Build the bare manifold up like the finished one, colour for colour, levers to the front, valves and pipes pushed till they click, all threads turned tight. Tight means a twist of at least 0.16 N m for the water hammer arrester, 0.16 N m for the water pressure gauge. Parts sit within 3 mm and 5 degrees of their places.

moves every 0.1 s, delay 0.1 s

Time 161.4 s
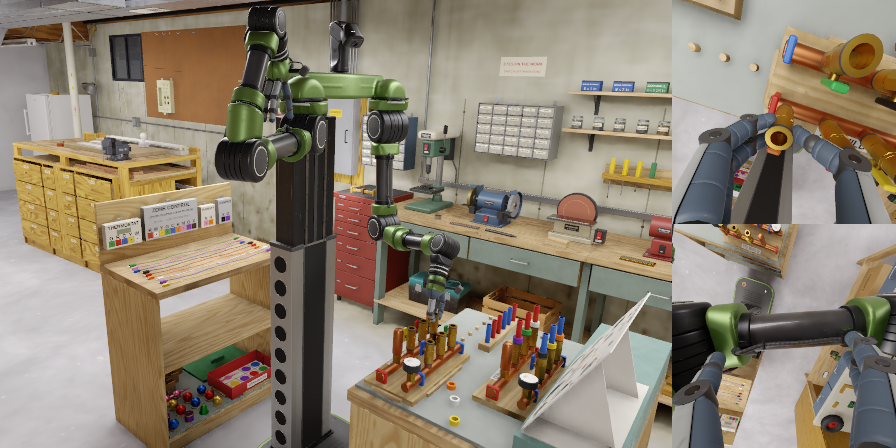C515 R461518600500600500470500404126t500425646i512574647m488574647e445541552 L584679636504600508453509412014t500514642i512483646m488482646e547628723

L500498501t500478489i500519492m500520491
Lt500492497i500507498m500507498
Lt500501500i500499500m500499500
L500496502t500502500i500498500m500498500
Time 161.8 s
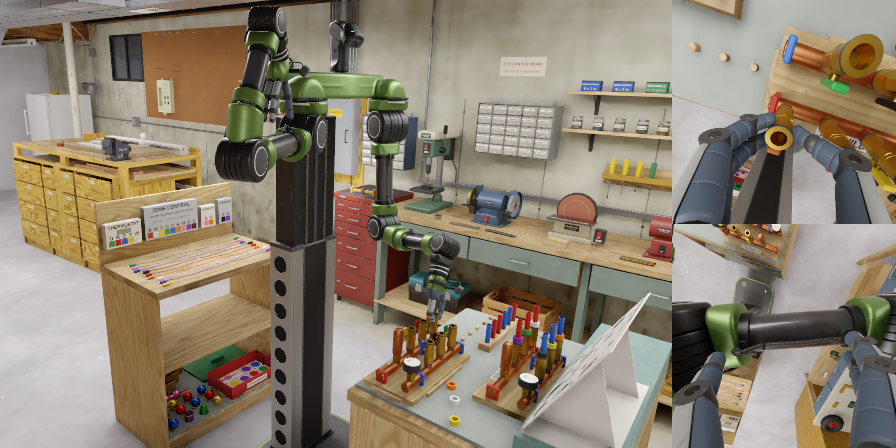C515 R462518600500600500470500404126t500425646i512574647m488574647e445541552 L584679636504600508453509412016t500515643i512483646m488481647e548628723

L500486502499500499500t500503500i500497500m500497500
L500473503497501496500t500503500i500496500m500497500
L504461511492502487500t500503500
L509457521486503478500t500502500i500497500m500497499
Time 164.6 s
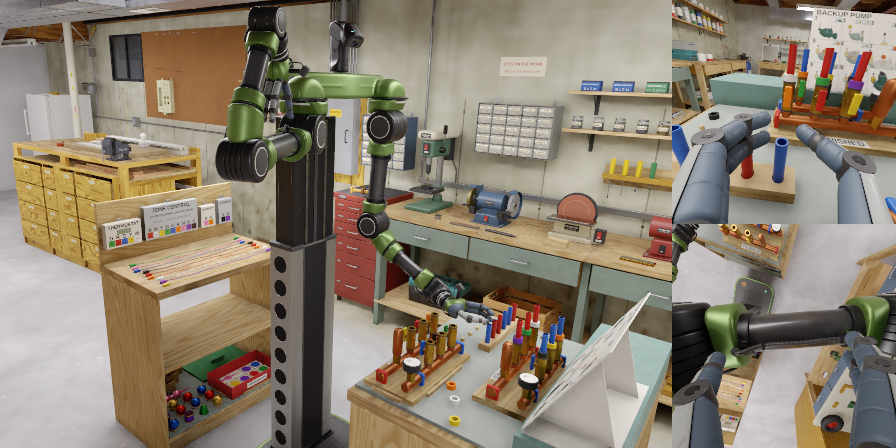C515 R461518600501600500470500404126t500425646i512574647m488574647e445541552 L630684646580508441441500419021t500518644i512480646m488481645e538627731

L500526502t500506502i500498501m500497501
L501516501m500497502
Li500495502
Lm500497501
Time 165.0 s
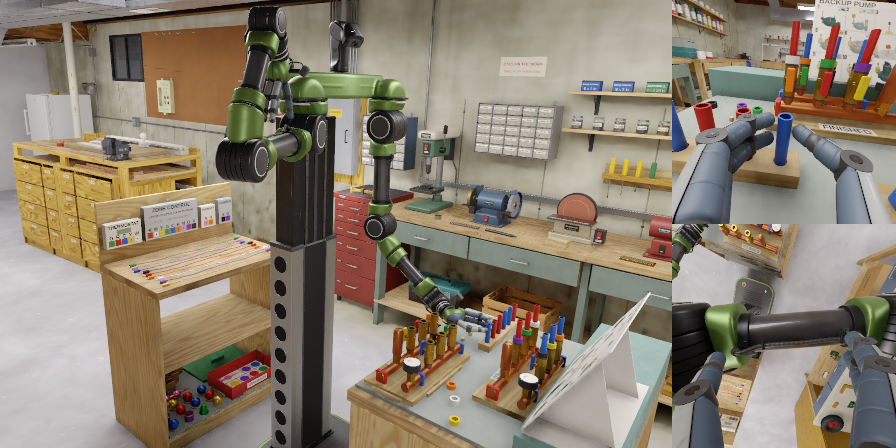C515 R462518600500600500470501404126t500425646i512574647m488574647e445541552 L631693646580508441441500419022t500520644i512481646m488481646e544628727

hold
hold
hold
L500500501
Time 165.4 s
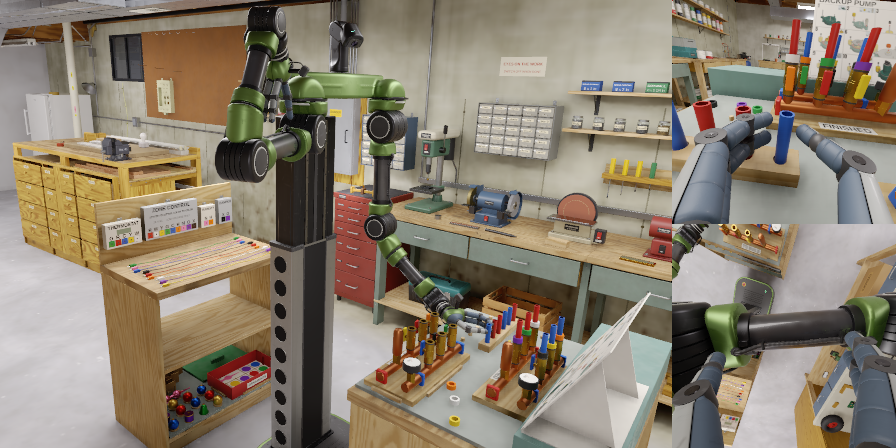C515 R461518600501600500470500404126t500425646i512574647m488574647e445541552 L630693646580508441441500419026t500522645i512479646m488479647e545628726

hold
hold
hold
hold
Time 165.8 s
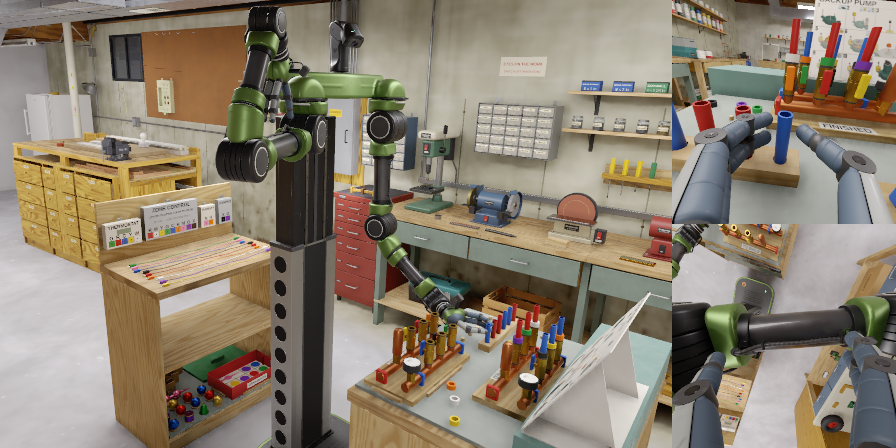C515 R462518600500600500470500404126t500425646i512574647m488574647e445541552 L630693646580508441441500419026t500522645i512479646m488479647e545628726

hold
hold
hold
hold
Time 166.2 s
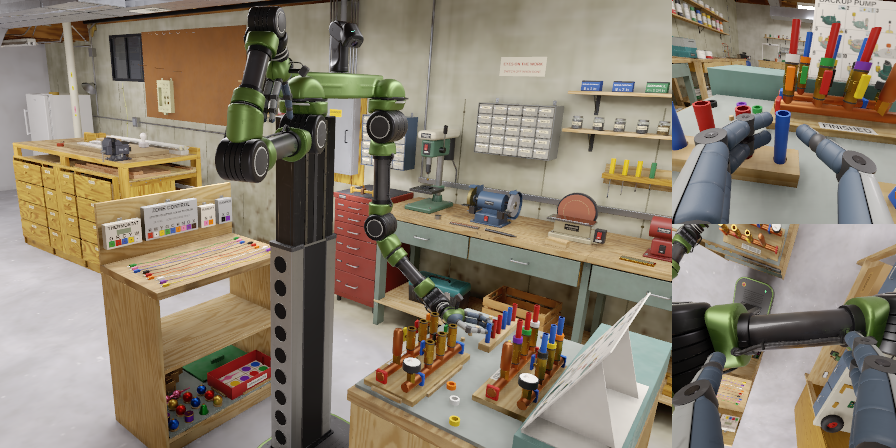C515 R461518600501600500470500404126t500425646i512574647m488574647e445541552 L630693646580508441441500419026t500522645i512479646m488479647e545628726

hold
hold
L501500500t500497500i500504500m500504500
L503501499500500499500t500496500m500505500
Li500505500
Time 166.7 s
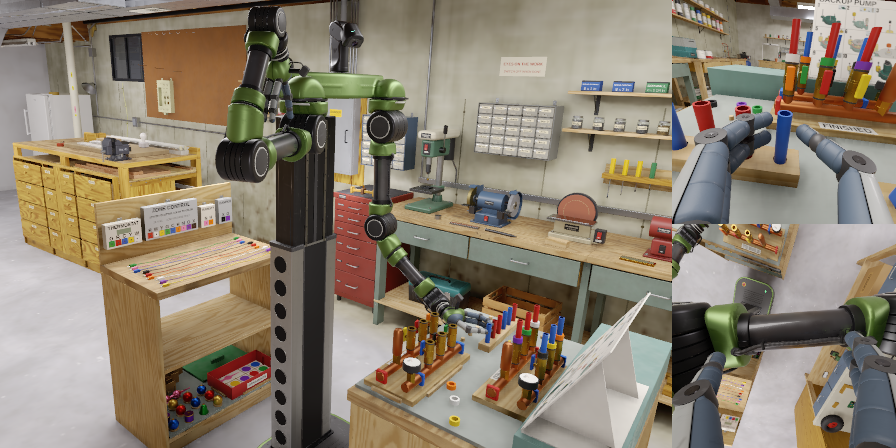C515 R462518600501600500470500404126t500425646i512574647m488574647e445541552 L630693646580508441441500419025t500522645i512480646m488479647e545628726

Lt500496500i500505500m500505500
Lt500496500i500505500m500505500
Li500505500m500505500
Lt500501500i500505500m500505500
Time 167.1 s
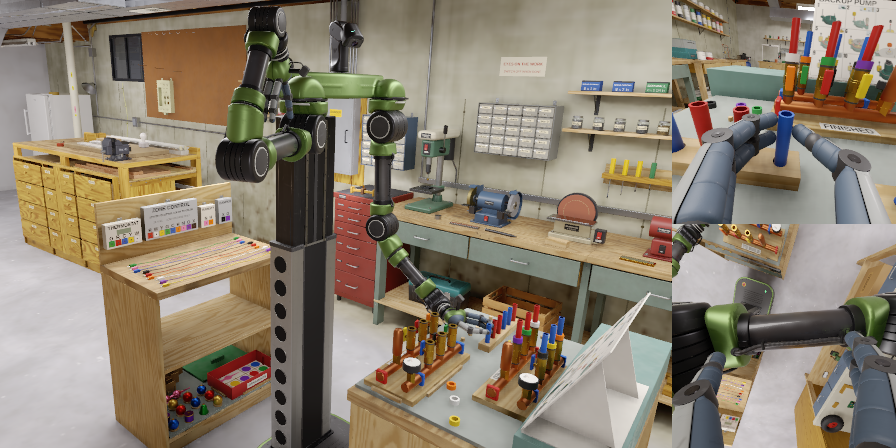C515 R462518600500600500470500404126t500425646i512574647m488574647e445541552 L631693645581507441441500419015t500517645i512485647m488485647e546628725

L500497502t500494498i500505498m500505498
L500486502t500480491i500514493m500515493
L500471501500501500500t500468482i500522488m500523487
L497455498500504500500t500467480i500525487m500526486
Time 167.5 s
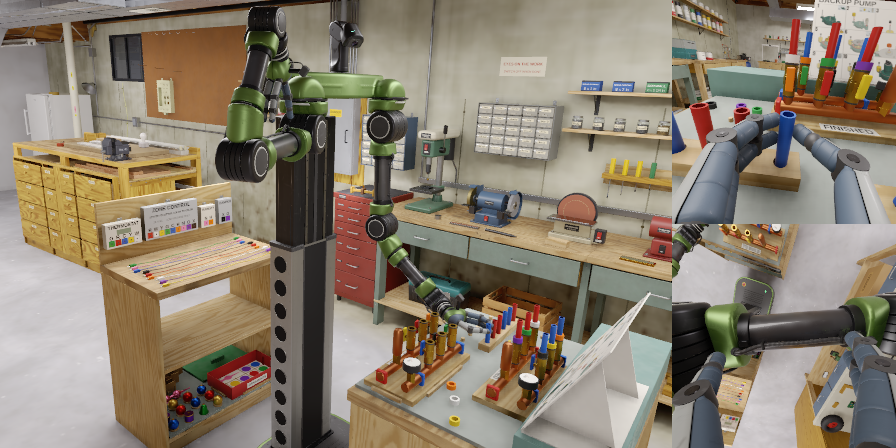C515 R462518600500600500470500404126t500425646i512574647m488574647e445541552 L631692645580507441441500419011t500516645i512488646m488488647e545628726

L493445493500508500500i500525487
L486445484500510500500m500527486
L479450474500511500500t500470482
L471462463500512500500
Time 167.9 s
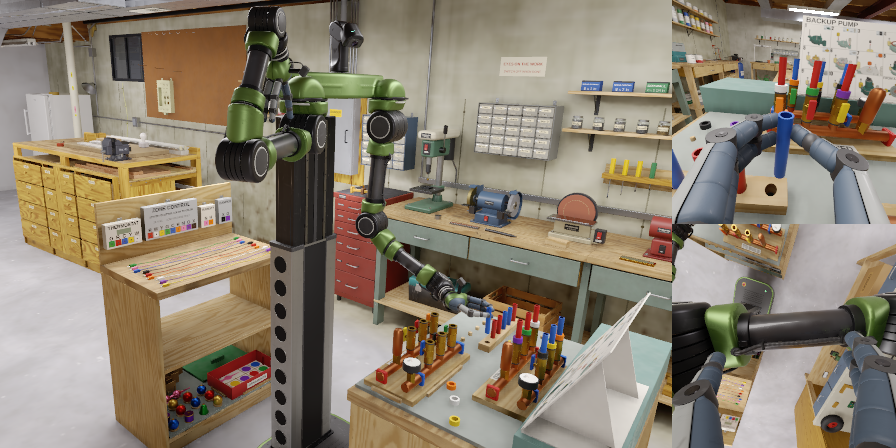C515 R461518600500600500470500404126t500425646i512574647m488574647e445541552 L629675642576508435435500424008t500513643i512488646m488488646e536627732

L467472457499512500500
L462480454499512500500
L460483454499512499500
L458485456500512499500
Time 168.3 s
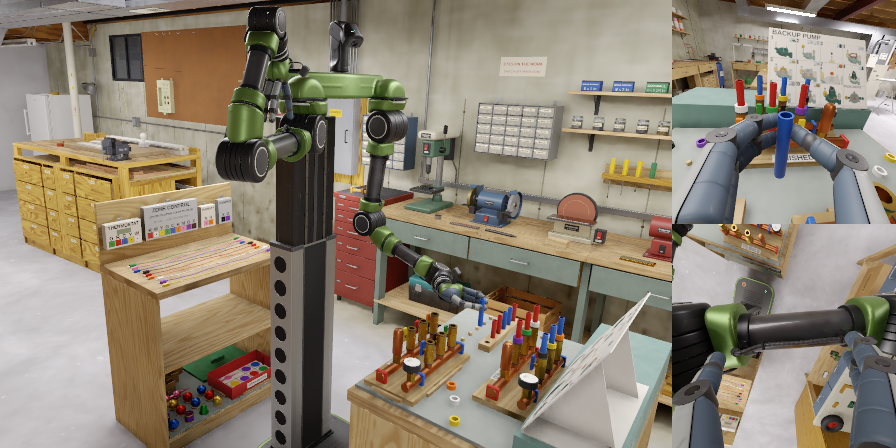C515 R462518600500600500470500404126t500425646i512574647m488574647e445541552 L617664628566508426425500433008t500513643i512488646m488488646e535627736

L456485458500512500500
L454486459500512500500
L453485460499512500500
L452485461499512500500
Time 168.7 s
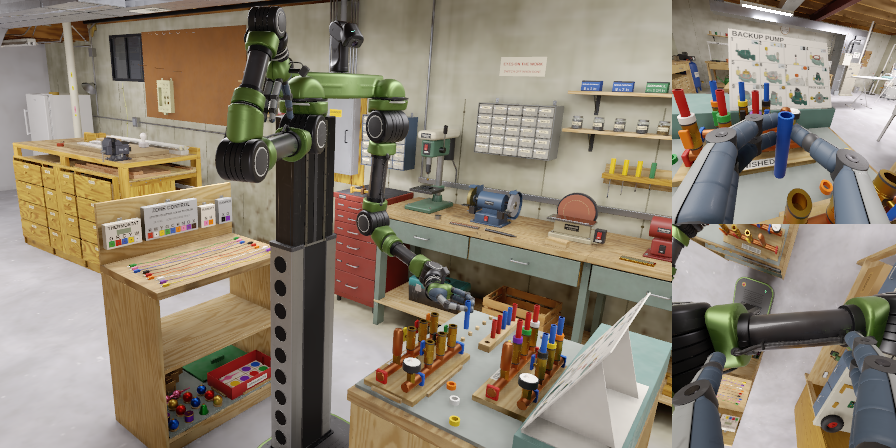C515 R461518600500600500470500404126t500425646i512574647m488574647e445541552 L602659613556508417417500444008t500513643i512488646m488488646e538627736

L452485462500512500500
L451486464500512500500
L452488466500512500500
L461499473500510500500
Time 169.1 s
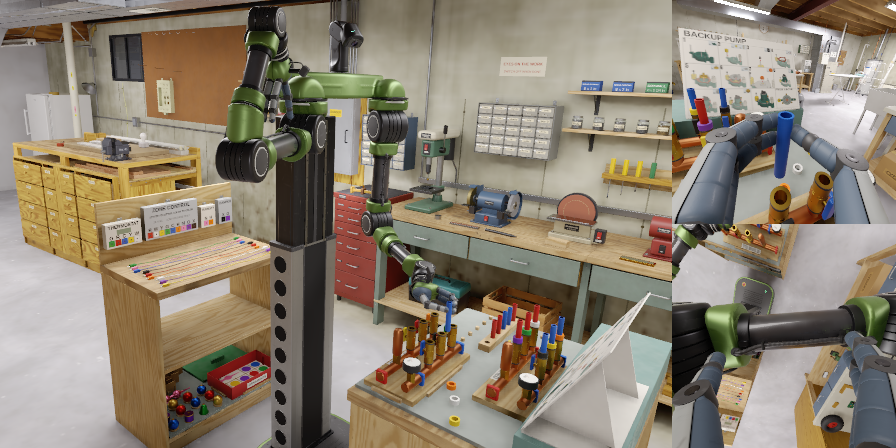C515 R462518600500600500470500404126t500425646i512574647m488574647e445541552 L584654599544508410410500456008t500513643i512488646m488488646e542627734

L472511482500508500500
L486514492
L494510498
L499504501
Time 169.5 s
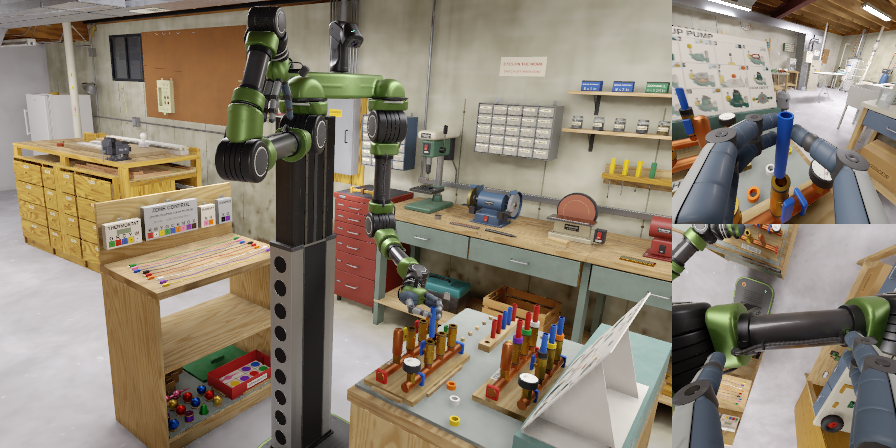C515 R461518600501600500470501404126t500425646i512574647m488574647e445541552 L572656592535508407406500465008t500513643i512488646m488488646e545628729

hold
hold
hold
L501500501501500501500
L501502500503500502500
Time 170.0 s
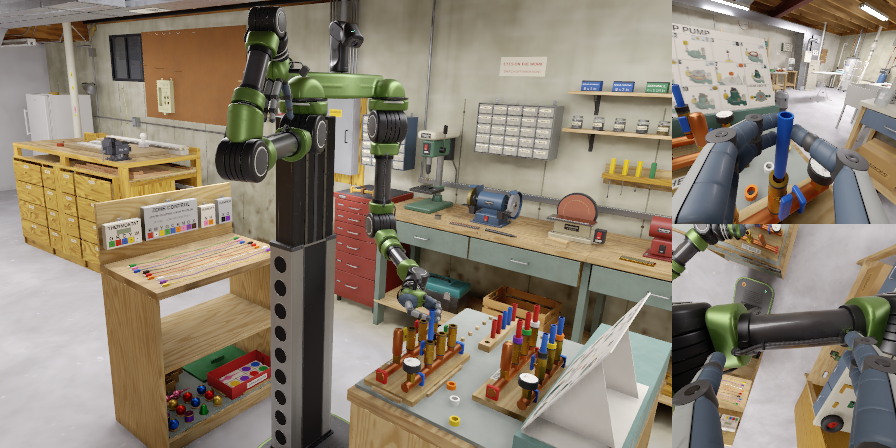C515 R462518600500600500470500404126t500425646i512574647m488574647e445541552 L572657592534508406406500466008t500513643i512488646m488488646e545628729

L501503500
L501504501
L500507502
L500509502t500471483i500526486m500527485
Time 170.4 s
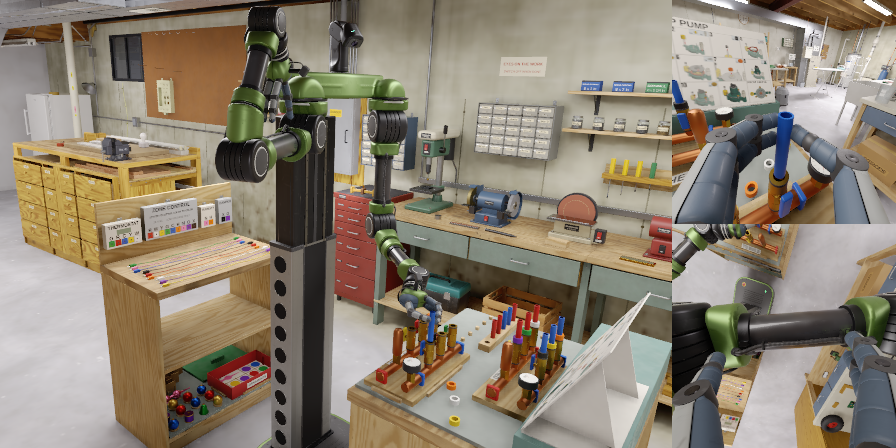C515 R461518600501600500470501404126t500425646i512574647m488574647e445541552 L572658591534511407406500466008t500513643i512488646m488488646e545628728

L499508502
hold
hold
hold
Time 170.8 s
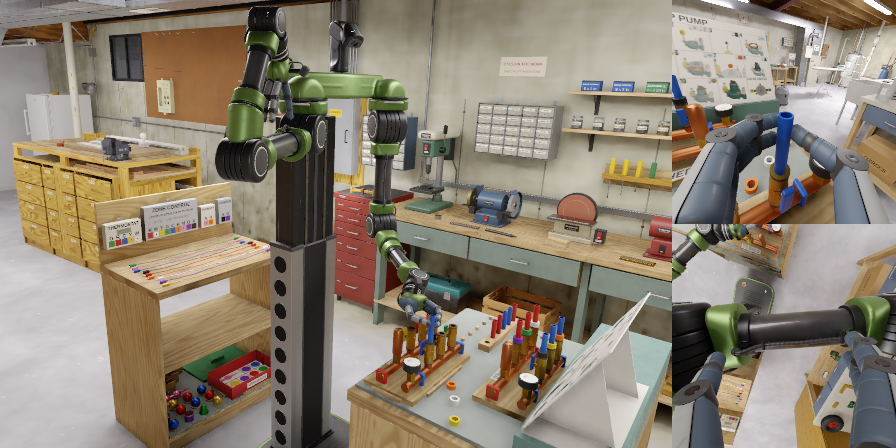C515 R462518600501600500470500404126t500425646i512574647m488574647e445541552 L572661591534511407406500466008t500514643i512488646m488488646e545628728

L500507502
L500516502
L500522502
L500522503
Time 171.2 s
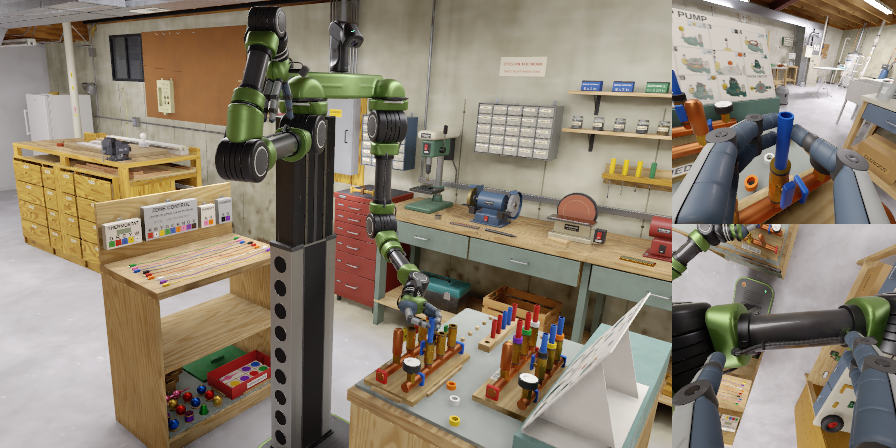C515 R461518600501600500470500404126t500425646i512574647m488574647e445541552 L572665591534511407406500466008t500514643i512488646m488488646e545628727

L499520504
Lt500470482m500526487
L500507504
L500497502
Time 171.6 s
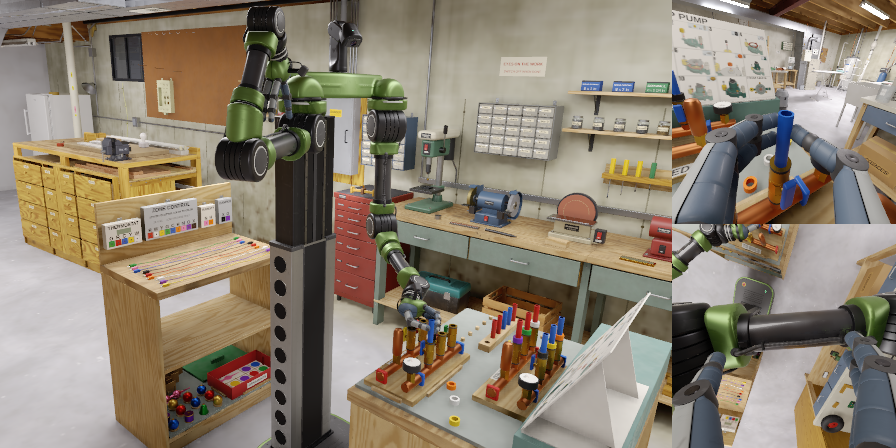C515 R461518601501600500470500404126t500425646i512574647m488574647e445541552 L572665591534508406406500466008t500513643i512488646m488488646e546627725

L500495502
hold
L500496502
hold
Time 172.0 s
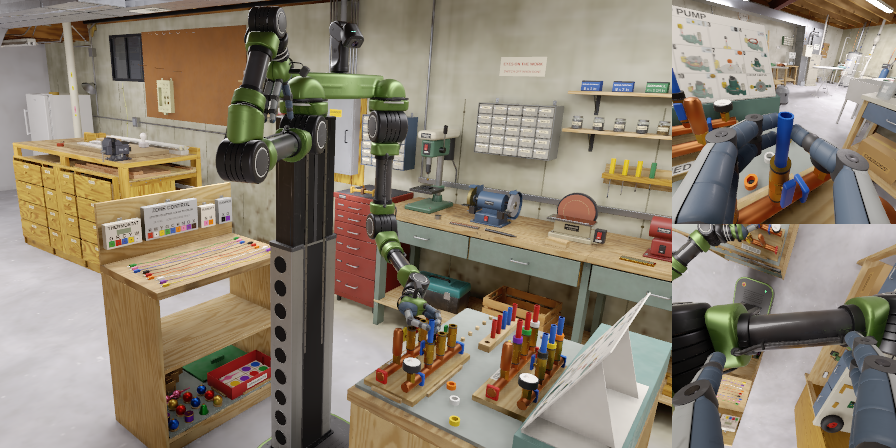C515 R462518600500600501470501404126t500425646i512574647m488574647e445541552 L572665591534511407406500466008t500513643i512488646m488488646e545628727

hold
L500497501t500476487i500520490m500521490
L500498501t500492496i500507497m500507497
Lt500501500i500499500m500499500
L500495502t500502500i500498500m500498500
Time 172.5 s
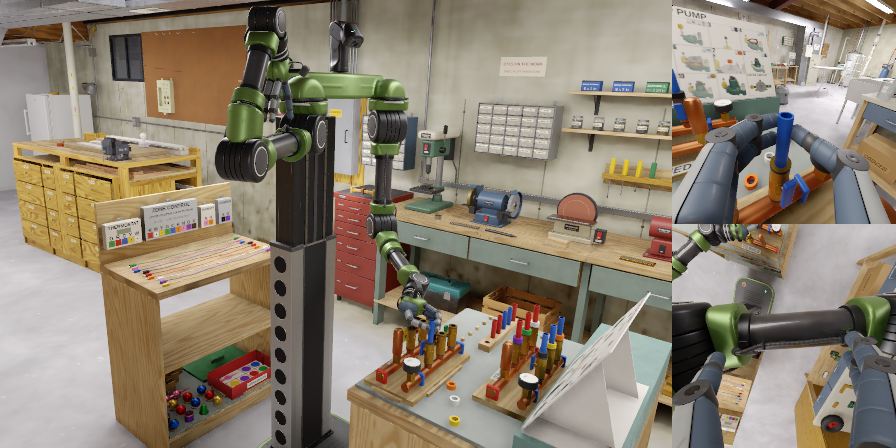C515 R462518600500600500470501404126t500425646i512574647m488574647e445541552 L572665591534511407406500466010t500514643i512488646m488487646e545628727

L500483502t500503500i500497500m500497500
L502469504500498500500t500503500i500496500m500496500
L509457512500495500500t500503500i500497500
L518453523500493500500
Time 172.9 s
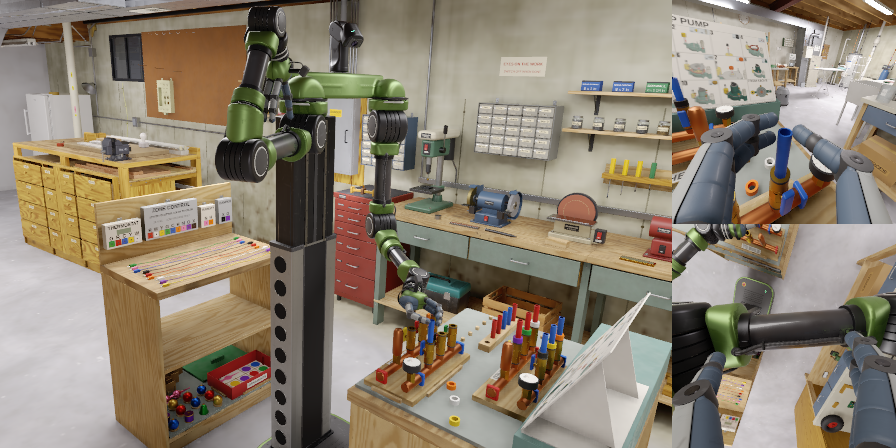C515 R461518600501600500470500404126t500425646i512574647m488574647e445541552 L573658591535511407406500465017t500518644i512484646m488483646e545628728

L530465535499492499500t500501501i500496500m500497500
L538483545499491499500t500502501m500497500
L543501550499491499500
L545509551499491500500t500502501
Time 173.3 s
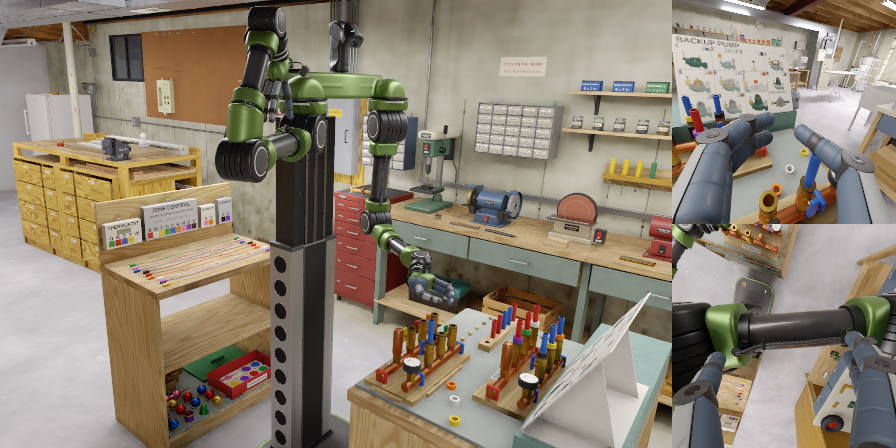C515 R461518600501600500470501404126t500425646i512574647m488574647e445541552 L584647603544511411410500456023t500520645i512481646m488480647e541627737

L545513551499491500500
L545514550499491500500
L545514551499490499500i500499500
L545515551500490499500
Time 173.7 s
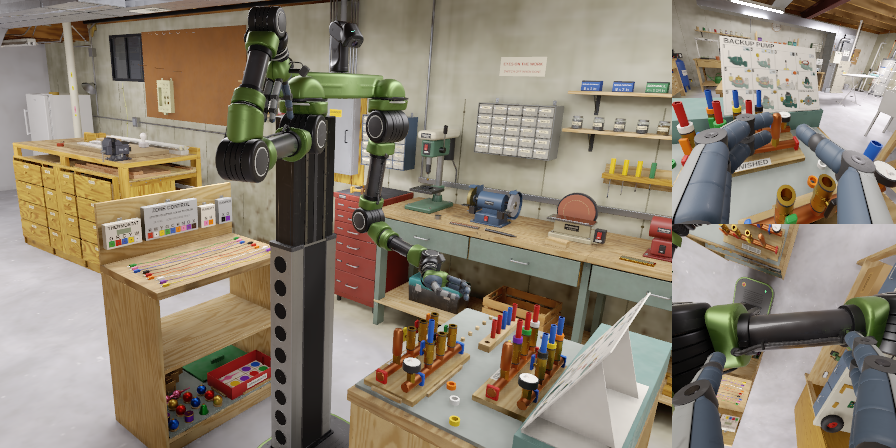C515 R462518600501600500470500404126t500425646i512574647m488574647e445541552 L601652620553510416415500447025t500522645i512480646m488479647e534626741

L545515551500490500500
L546514551500491500500
L546514551499491500500
L546514551499491499500
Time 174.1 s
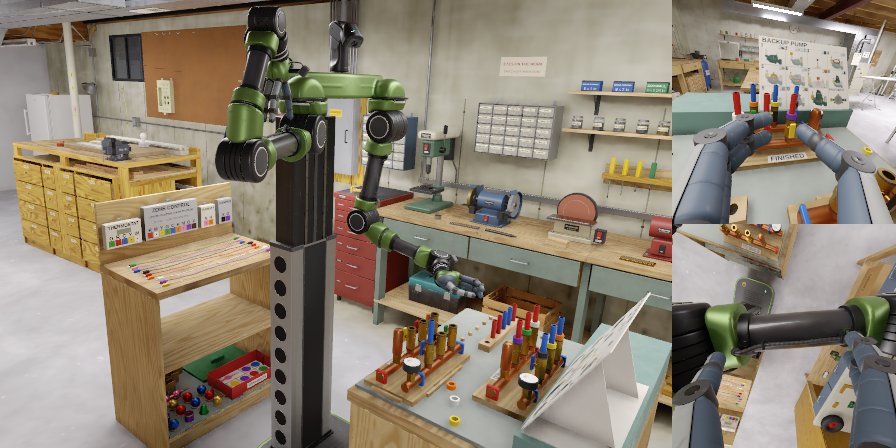C515 R461518600501600500470501404126t500425646i512574647m488574647e445541552 L617657637561510422421500438025t500522645i512479646m488479647e529625738

L546514550499490500500
L545514550500490500500
L546515550500490500500
L544518550500491500500
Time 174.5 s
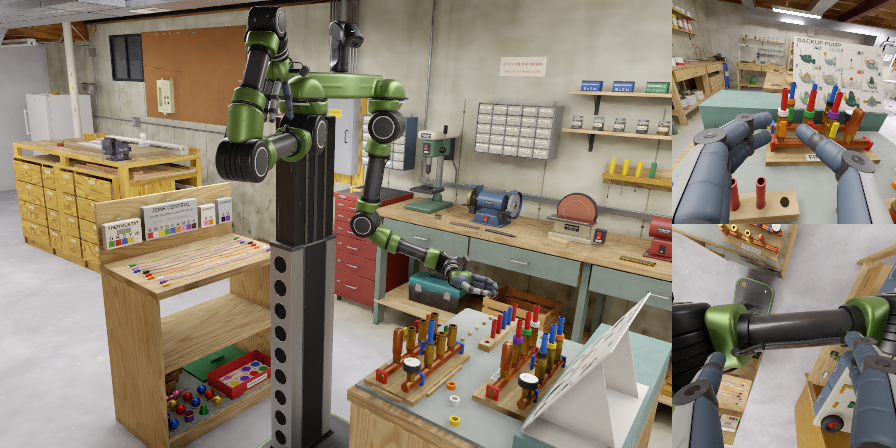C515 R462518600501600500470501404126t500425646i512574647m488574647e445541552 L634662653570509429428500430026t500522645i512479646m488479647e531626731

L542525547500491500500
L537535542500491500500
L527548530500491500500
L516557519500492500500
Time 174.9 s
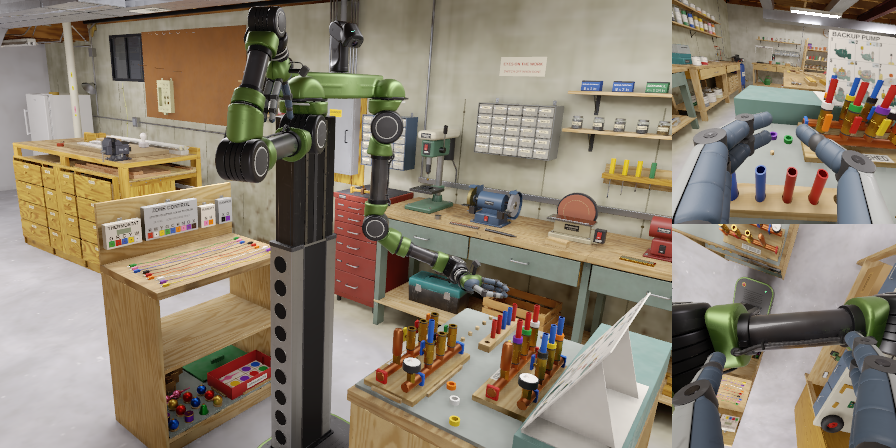C515 R461518600501600500470500404126t500425646i512574647m488574647e445541552 L649672669576508436436500423026t500522645i512479646m488479647e540627726

L506556509
L502548504
L500532501
L499517501
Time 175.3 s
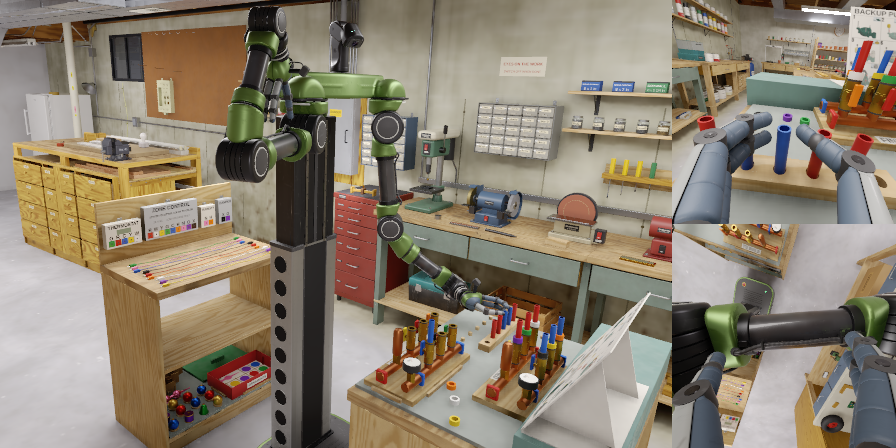C515 R462518600501600500470501404126t500425646i512574647m488574647e445541552 L652690672580507440440500420026t500522645i512479646m488479647e554627725

L499506501
hold
hold
hold
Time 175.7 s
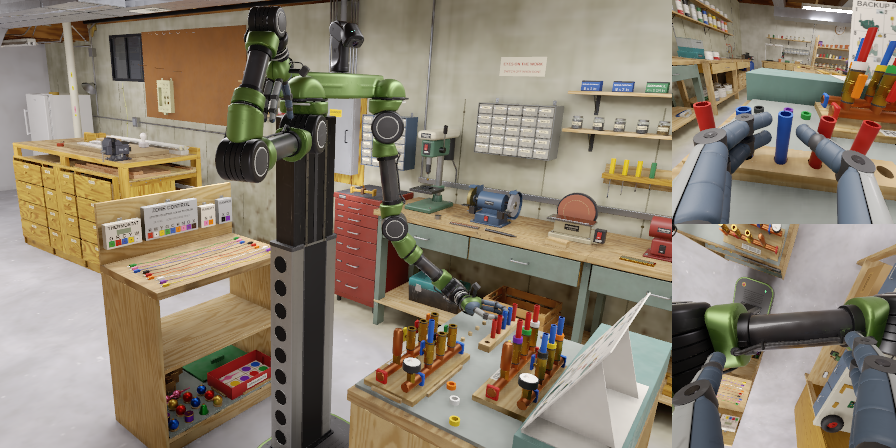C515 R462518600501600500470500404126t500425646i512574647m488574647e445541552 L652693672580508441440500420026t500522645i512479646m488479647e558627725

L500500501
Lt500496500i500503500m500504500
L501501500t500495500i500504500m500505500
L502502499m500505500
L502502499500499500500t500495500i500504500m500505500
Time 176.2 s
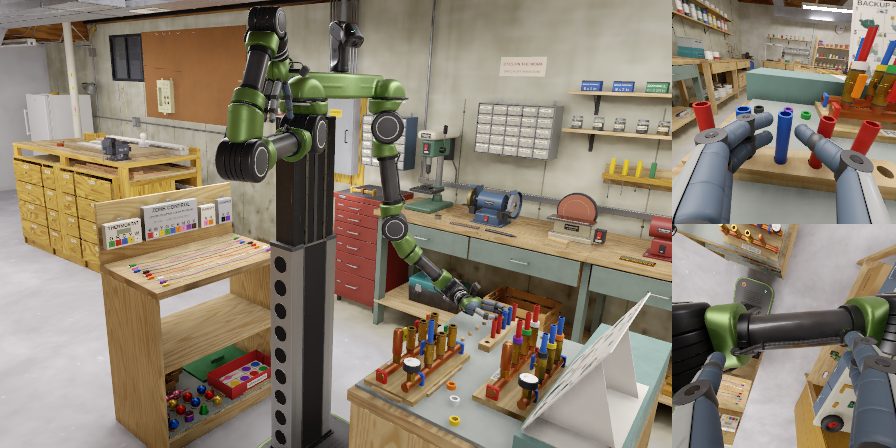C515 R462518600500600500470500404126t500425646i512574647m488574647e445541552 L652693671580508441440500420021t500519645i512481646m488482647e558627725

Lt500495500i500504500m500505500
Lt500495500i500504500m500505500
Lt500501500i500504500m500500499
Lt500494498i500504499m500506498
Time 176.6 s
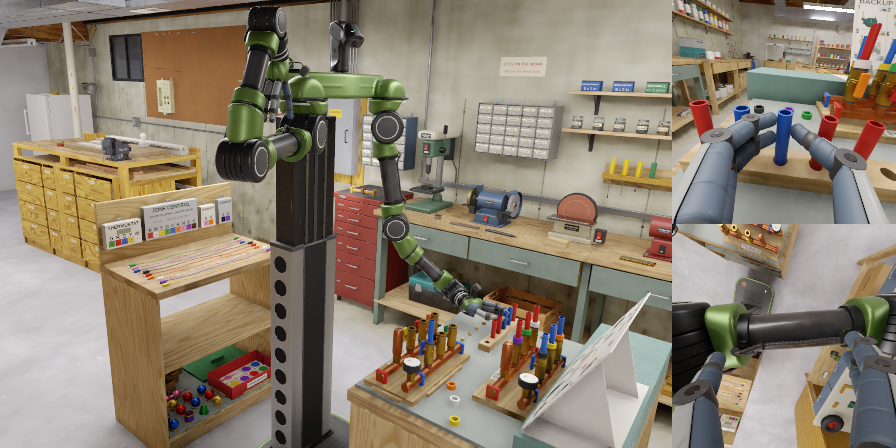C515 R462518600501600500470500404126t500425646i512574647m488574647e445541552 L653693671581508441441500419013t500515646i512484646m488485647e559627724

L500497502t500480490i500514494m500516493
L500485502t500468481i500522489m500525488
L500468501t500466478i500526486m500528485
L497451499499503500500t500469480
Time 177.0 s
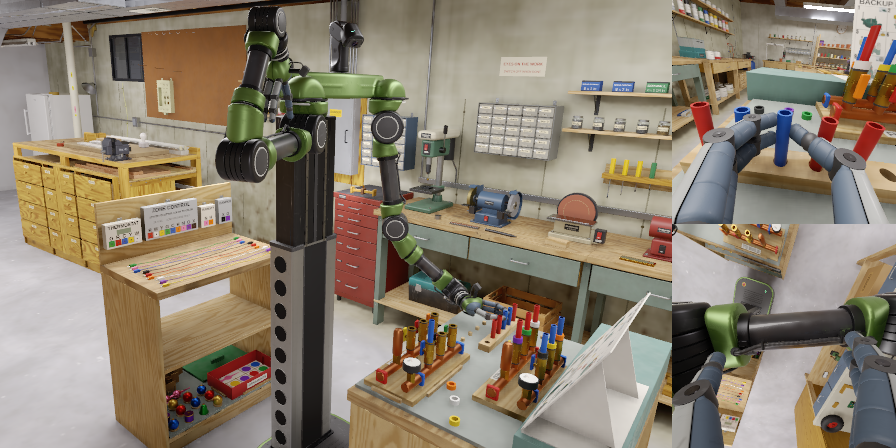C515 R462518600500600500470500404126t500425646i512574647m488574647e445541552 L653692671580508441441500419009t500513644i512486646m488486646e557627725

L494440496499506499500t500470482i500527486m500529485
L486439488499508499500t500471482
L477444478500509499500
L466457467500510500500
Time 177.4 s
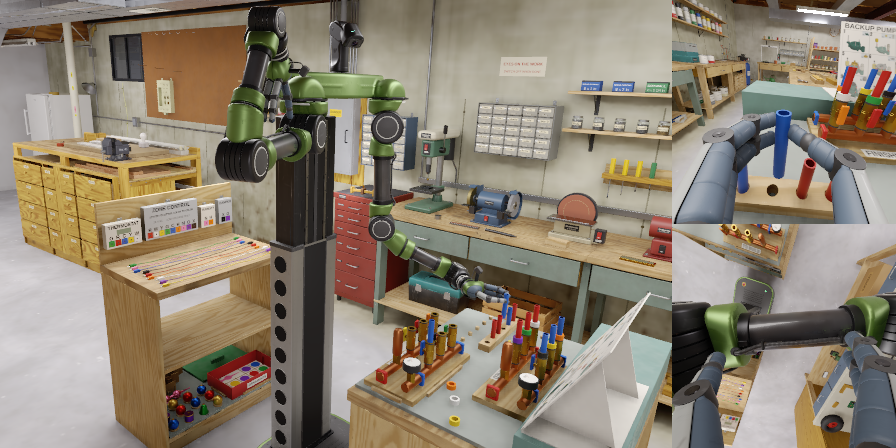C515 R461518600500600500470500404126t500425646i512574647m488574647e445541552 L651674669577508437437500422008t500511643i512486646m488486646e544628726

L459470460500511500500
L455480455499511499500
L453485454499511499500
L453486454499511499500
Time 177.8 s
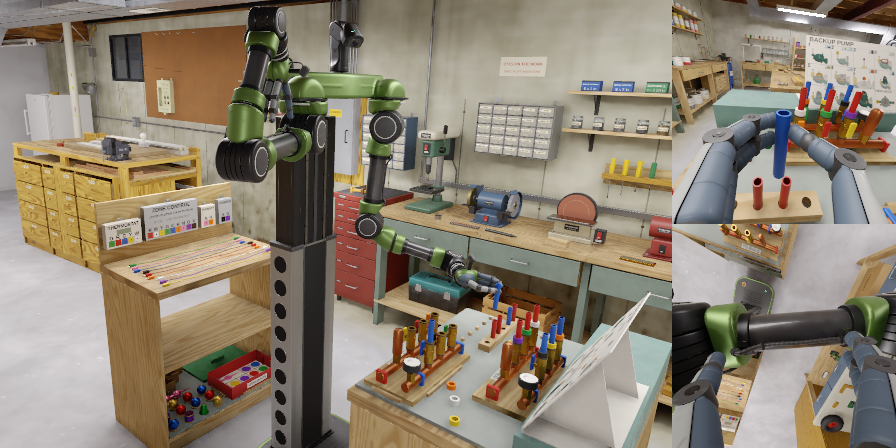C515 R462518600500600500470500404126t500425646i512574647m488574647e445541552 L637662656569509428428500431008t500511643i512486646m488486646e533627729

L453487454499511500500
L453487453499511500500
L453488453500511500500
L453488453500511500500
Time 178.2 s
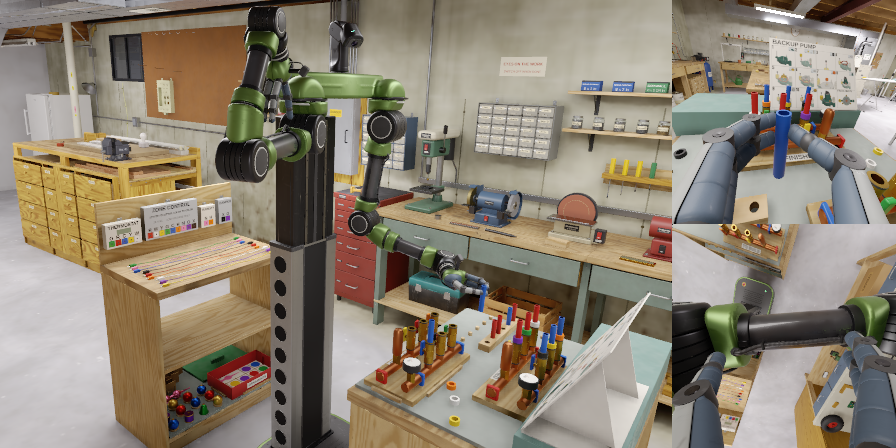C515 R461518600500600500470500404126t500425646i512574647m488574647e445541552 L620657640560508420420500440008t500511643i512486646m488486646e529626735

L453487454500511500500
L452487454499511500500t500471483i500528485
L452488453499511500500
L453491453499512500500
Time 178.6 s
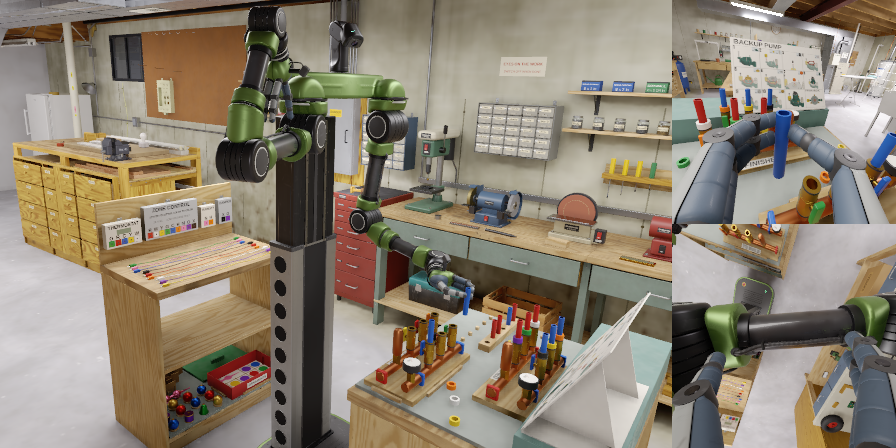C515 R462518600500600500470500404126t500425646i512574647m488574647e445541552 L603653623549508413413500451008t500511643i512486646m488486646e532626740

L455495455500511500500
L465509465500510500500
L477521478500508500500
L490521490
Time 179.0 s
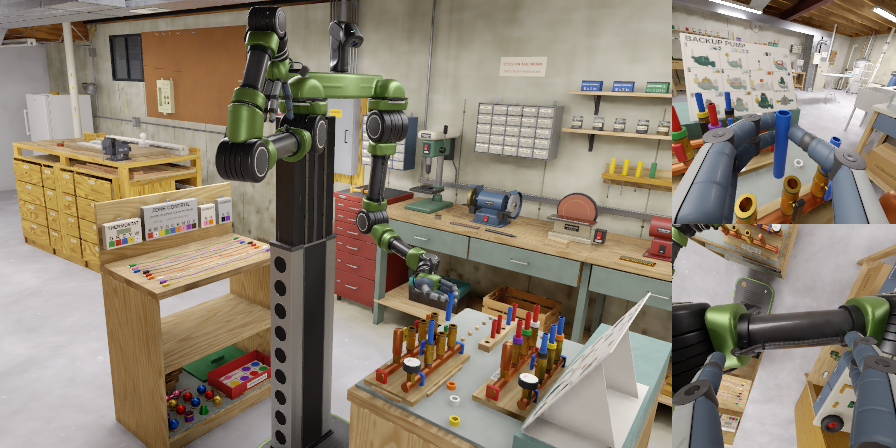C515 R461518600500600500470500404126t500425646i512574647m488574647e445541552 L586651608538508408408500462008t500511643i512486646m488486646e538627738

L496513497
L499505501
Lt500472484
hold
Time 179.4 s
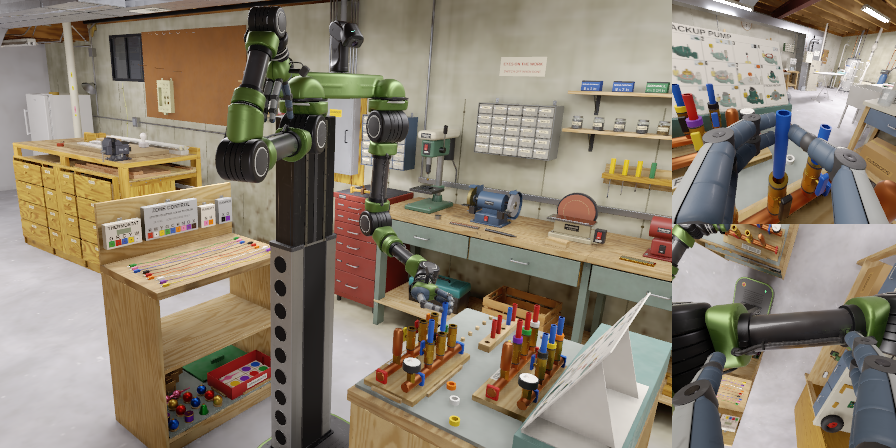C515 R462518600500600500470501404126t500425646i512574647m488574647e445541552 L583657605534508406406500466008t500511643i512486646m488486646e540627735

hold
hold
L499501501500500499500
L499502500499500498500
L498504501
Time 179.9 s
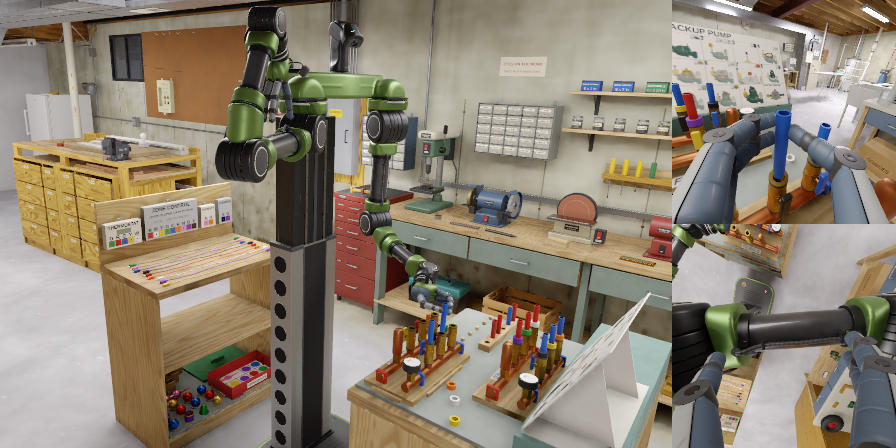C515 R461518600501600500470500404126t500425646i512574647m488574647e445541552 L583657605534508406406500466008t500511643i512486646m488486646e540627735

L499504501
L499507502500500499500
L500509501
L500508502t500472485i500529484m500530484
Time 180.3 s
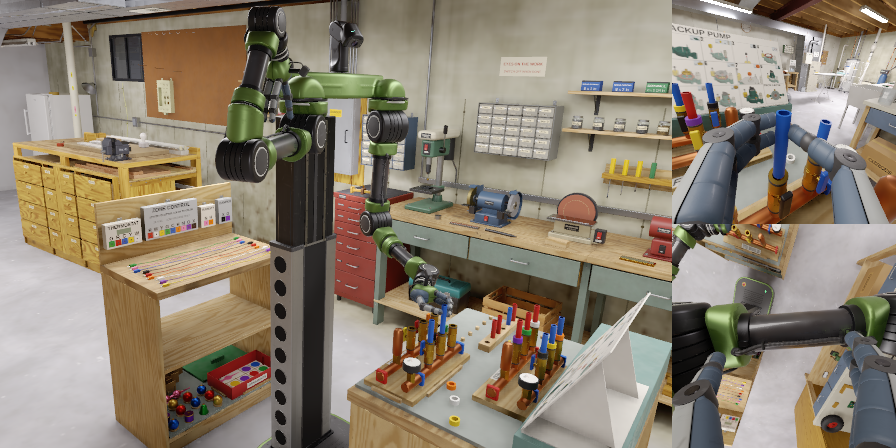C515 R461518600501600500470501404126t500425646i512574647m488574647e445541552 L583659605534506406406501466008t500511643i512486646m488486646e541627735

hold
hold
hold
L500508501
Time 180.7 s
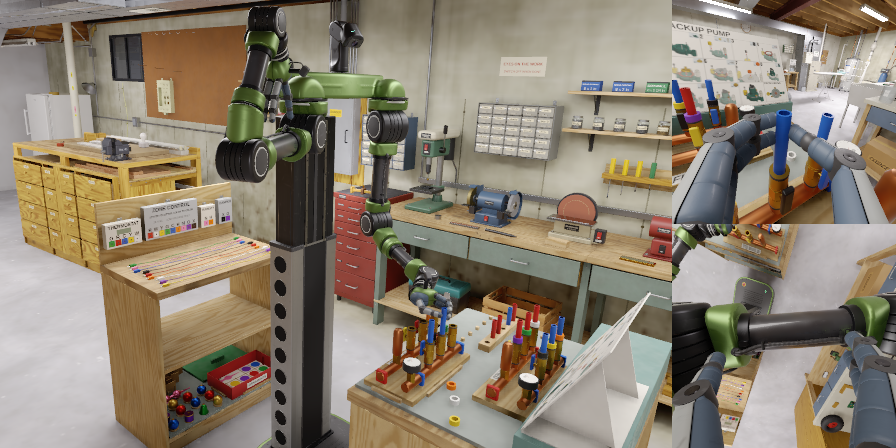C515 R462518600501600500470500404126t500425646i512574647m488574647e445541552 L583661605534506406406502466009t500512644i512486646m488486646e541627734

L499516501
L499522502
L499522503
L499520504
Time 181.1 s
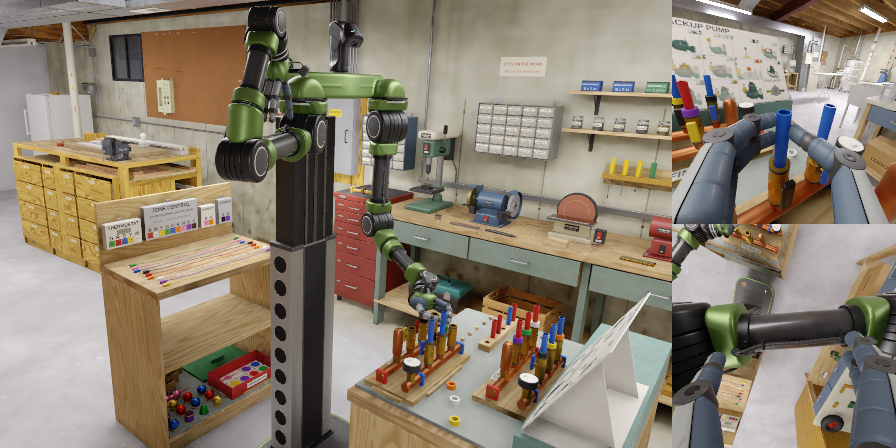C515 R461518600501600500470500404126t500425646i512574647m488574647e445541552 L583665605534505406406502466009t500512644i512486646m488486646e542627733

Lt500469481i500526487m500528486
L500507503
L500497501
L500495501
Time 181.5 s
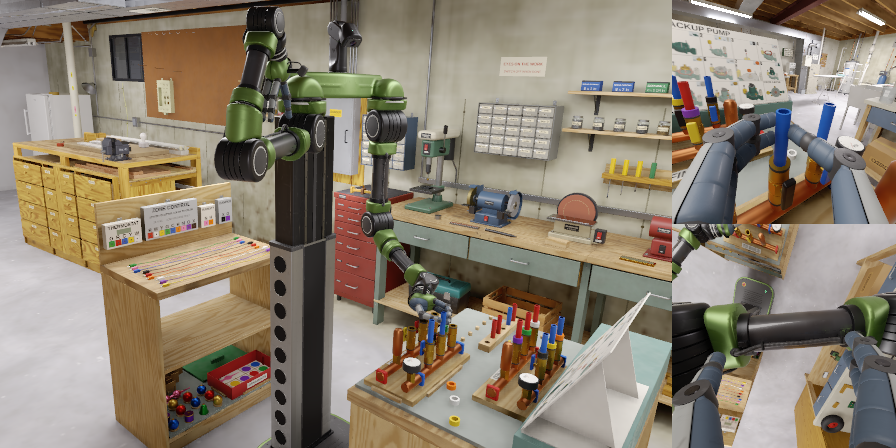C515 R461518601501600500470500404126t500425646i512574647m488574647e445541552 L583665605534504406406502466009t500511644i512485646m488486647e543627731

hold
L500496502
hold
hold
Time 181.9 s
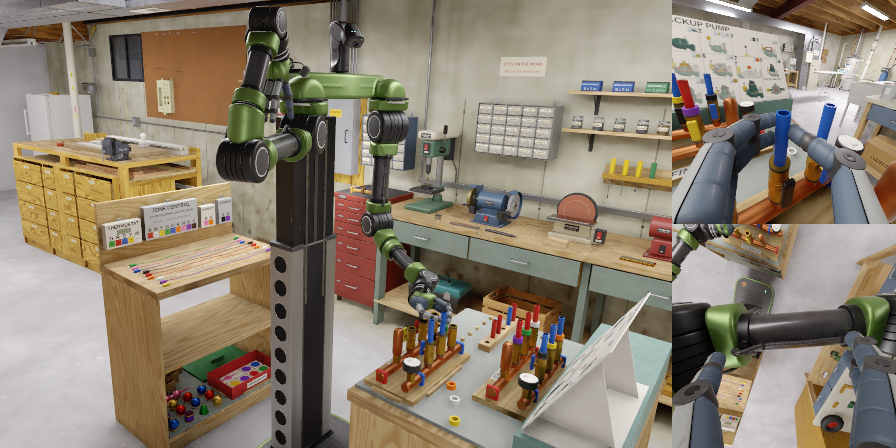C515 R462518600500600500471501404126t500425646i512574647m488574647e445541552 L583665605534507406406502466009t500511644i512485646m488486647e541627733

L500497501t500476487i500520491m500522490
L500498501t500492496i500507497m500508497
Lt500501500i500499500m500499500
L500495501t500502500i500498500m500498500
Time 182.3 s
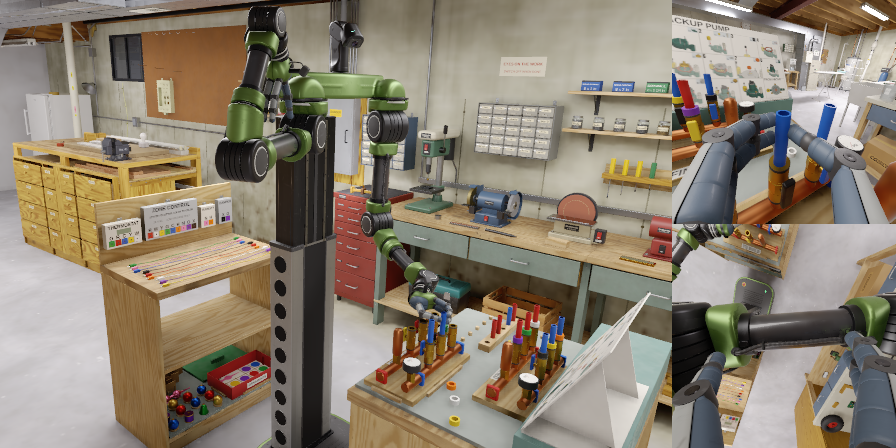C515 R462518600500600500470500404126t500425646i512574647m488574647e445541552 L583665605534507406406502466010t500512644i512485647m488485647e542627733

L500483502500499500500t500503500i500497500m500497500
L502470503500497500500t500504500i500496500m500496500
L508458511500494501500t500506501i500496500m500495500
L516454520500492501500t500506501
